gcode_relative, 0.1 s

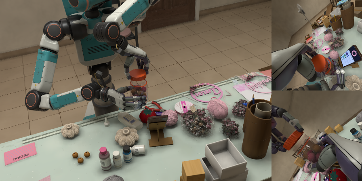R 540 71 173, 9 100 0, 100 -9 0, 63, tips 16 8 123, 21 87 123, 4 84 124, -13 86 119, -27 84 106. L 535 68 268, 3 -4 -100, 17 -98 5, 60, tips 14 -10 123, 22 -85 123, 4 -85 123, -12 -77 119, -28 -78 107. Camera 1445 -208 876, -78 22 -59, 33 94 -8

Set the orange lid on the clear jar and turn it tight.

T1 G91 G1 X0.0 Y0.0 Z0.0 A0.0 B0.0 C0.0 S48.0
T2 G91 G1 X0.3 Y0.0 Z-2.1 A-0.1 B-0.1 C0.0 S44.9
